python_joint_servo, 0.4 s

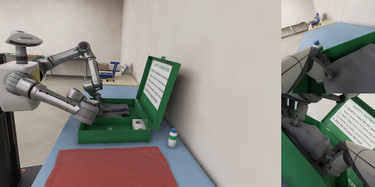R joints 64 41 -90 139 8 -104 101, 518 -54 48, 30 -6 -95, 95 10 30, 10, tips 16 36 134, 25 62 135, 6 63 135, -11 63 132. L joints 117 32 -128 109 -98 71 2, 564 161 51, 34 -6 -94, -17 -99 0, 10, tips 16 -36 134, 24 -63 135, 7 -63 135, -11 -64 132. Torso joints 625. Base. Camera 379 -1253 557, 35 90 -26, 94 -34 8
right.servo_j([1.115, 0.708, -1.574, 2.420, 0.138, -1.823, 1.768])
right.gripper.move(0.010)
right.move_thumb(0.016, 0.036, 0.134)
right.move_index(0.025, 0.062, 0.135)
right.move_middle(0.006, 0.063, 0.135)
right.move_ring(-0.011, 0.063, 0.132)
left.servo_j([2.039, 0.564, -2.234, 1.897, -1.708, 1.244, 0.032])
left.gripper.move(0.010)
left.move_thumb(0.016, -0.036, 0.134)
left.move_index(0.024, -0.063, 0.135)
left.move_middle(0.007, -0.063, 0.135)
left.move_ring(-0.011, -0.064, 0.132)
torso.move(0.625)
base.move(0.000, 0.000, 0.000)

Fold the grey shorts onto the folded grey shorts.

right.gripper.move(0.015)
right.move_thumb(0.016, 0.034, 0.134)
right.move_index(0.025, 0.067, 0.135)
right.move_middle(0.006, 0.067, 0.135)
right.move_ring(-0.011, 0.067, 0.132)
left.servo_j([2.038, 0.559, -2.232, 1.892, -1.705, 1.245, 0.033])
left.gripper.move(0.021)
left.move_thumb(0.015, -0.028, 0.135)
left.move_index(0.025, -0.068, 0.135)
left.move_middle(0.007, -0.067, 0.135)
left.move_ring(-0.011, -0.068, 0.132)
